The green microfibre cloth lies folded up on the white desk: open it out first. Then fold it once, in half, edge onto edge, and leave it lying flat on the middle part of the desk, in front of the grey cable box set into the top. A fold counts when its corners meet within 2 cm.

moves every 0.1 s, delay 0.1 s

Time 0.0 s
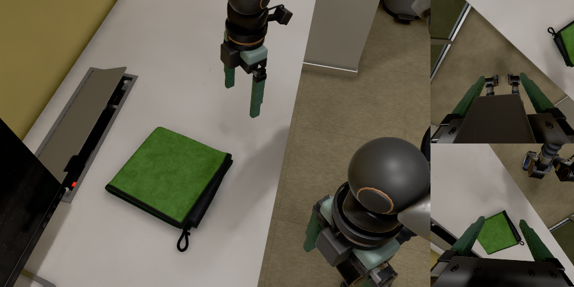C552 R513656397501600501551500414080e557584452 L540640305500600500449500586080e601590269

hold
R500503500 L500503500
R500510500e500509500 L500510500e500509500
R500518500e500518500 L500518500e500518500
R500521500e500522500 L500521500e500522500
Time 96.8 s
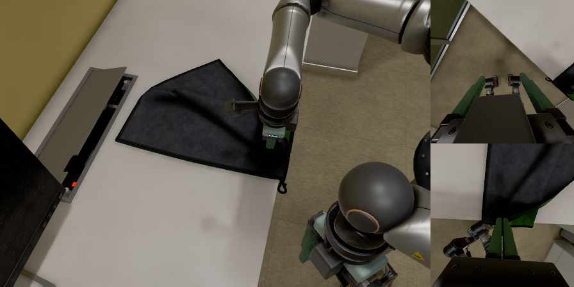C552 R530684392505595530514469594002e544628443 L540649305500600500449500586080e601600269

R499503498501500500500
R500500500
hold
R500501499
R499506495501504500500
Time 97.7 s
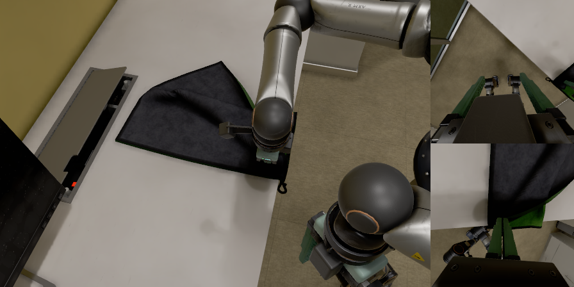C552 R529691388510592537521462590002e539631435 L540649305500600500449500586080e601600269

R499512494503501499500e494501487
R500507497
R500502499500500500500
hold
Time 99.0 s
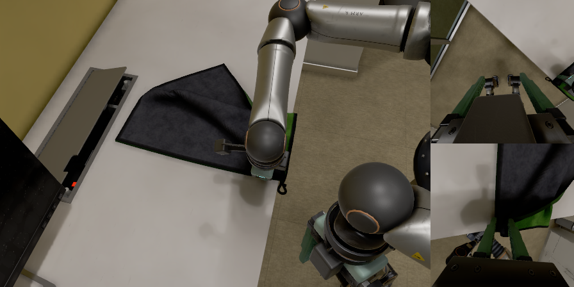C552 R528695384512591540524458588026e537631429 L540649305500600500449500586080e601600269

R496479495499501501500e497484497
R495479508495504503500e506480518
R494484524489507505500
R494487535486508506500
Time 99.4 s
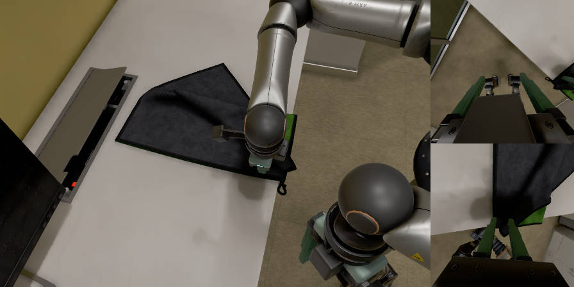C552 R526687387510594532531466589026e539623436 L540649305500600500449500586080e601600269

R493488539485508506500
R493489539485509506500
R493491539486509506500
R493493541489509506500
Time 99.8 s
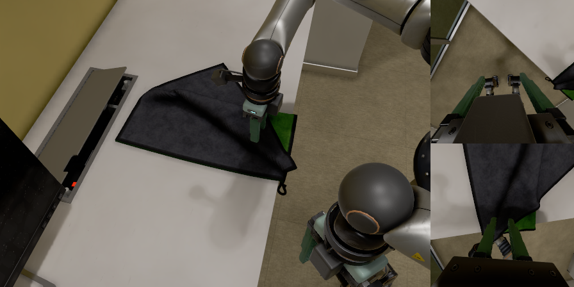C552 R524683402505599512543487590026e553621454 L540649305500600500449500586080e601600269

R491495544491510505503
R490498547494513503500
R488501551498515501500
R488504552500515500500
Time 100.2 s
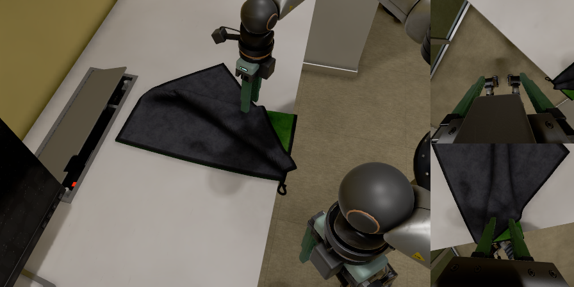C552 R519681424500600499560500580029e574618469 L540649305500600500449500586080e601600269

R487505552501514500500
R487505552501515500500
R488505552500515500504
R488505552500515500500e504502502
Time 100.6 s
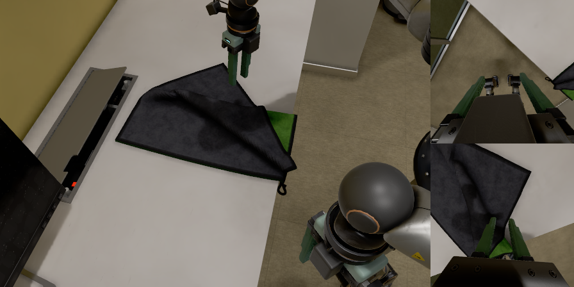C552 R513683443500600500574500567029e578617471 L540649305500600500449500586080e601600269

R488505551501514500503e499503500
R488505547501513500500e496502499
R490505541500512500500e494501498
R493503528500509500500
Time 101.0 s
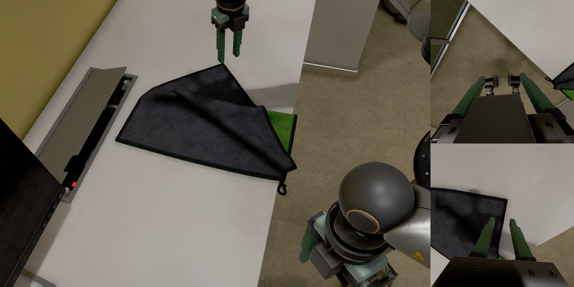C552 R508685464501600499587500550033e578618471 L540649305500600500449500586080e601600269

R496502516501505500500
R498501507
hold
R500500500
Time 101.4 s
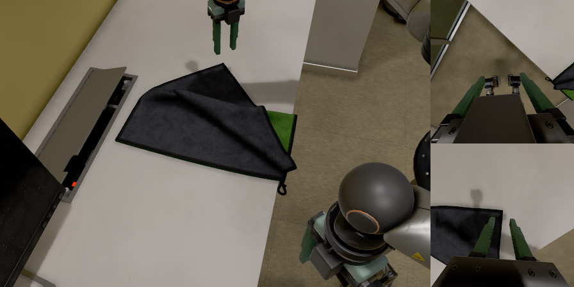C552 R506686470501600500590499544033e577618470 L540649305500600500449500586080e601600269

hold
R501501499
R502509495
R504518491500499501500
R505524490
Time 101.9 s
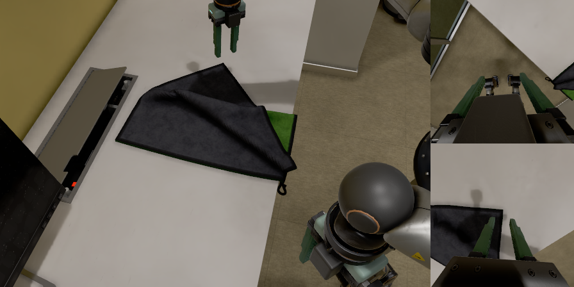C552 R507690468500600500589500545033e577618470 L540649305500600500449500586080e601600269

R504525491
R501523494500499500500
R500518498
R500510500
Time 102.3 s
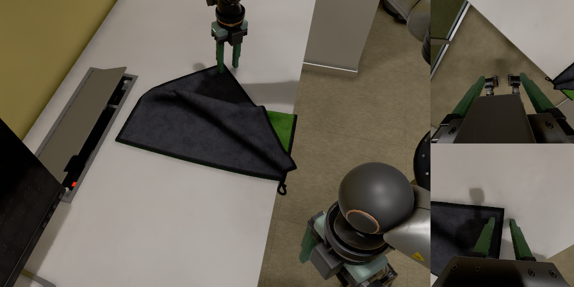C552 R508699466500600500589500546033e577618470 L540649305500600500449500586080e601600269

hold
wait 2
R501501500
R500500500500500499489
R499500500
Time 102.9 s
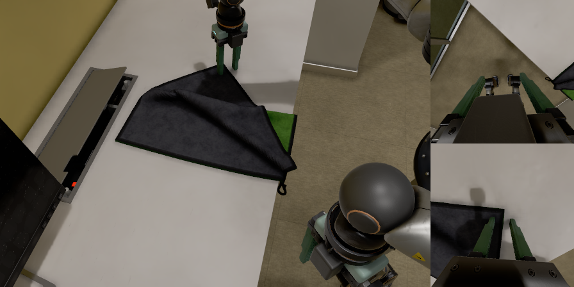C552 R508700466499600500589501546033e576618470 L540649305500600500449500586080e601600269

R498500499500500500483
R497500498
R496500498500500500493
R496500499500500499494
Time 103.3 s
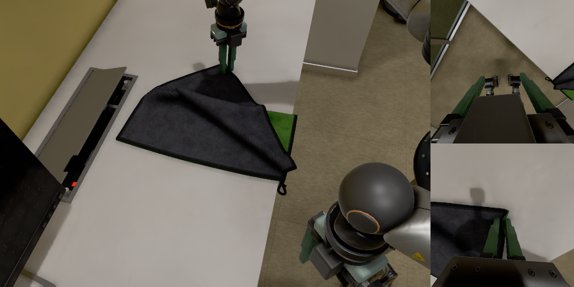C552 R508699465499600500589501546012e576618470 L540649305500600500449500586080e601600269

R497500499
hold
R499499499
R498491499
